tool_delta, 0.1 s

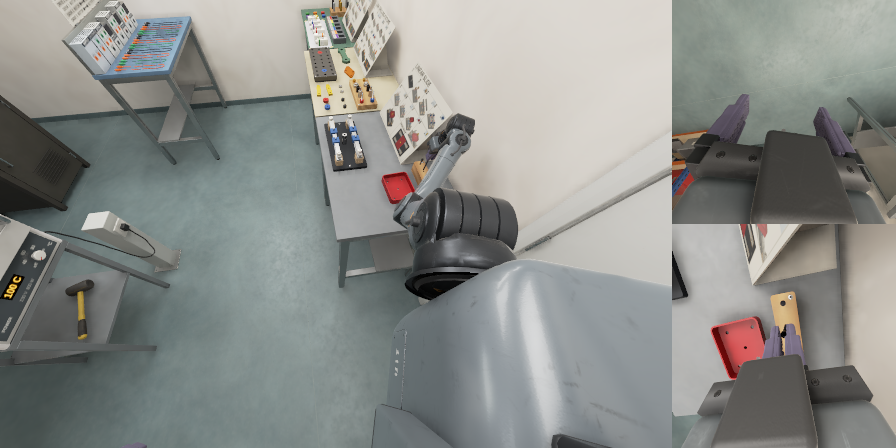R 401 682 721, -5 94 34, 99 0 16, 9. L -469 705 -243, 0 100 0, 22 0 98, 94. Base. Head -77 60. Camera 1673, 0 87 50, 100 0 0

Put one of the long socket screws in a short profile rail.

R520470492500500500491 L500500500 B500500500 E500500
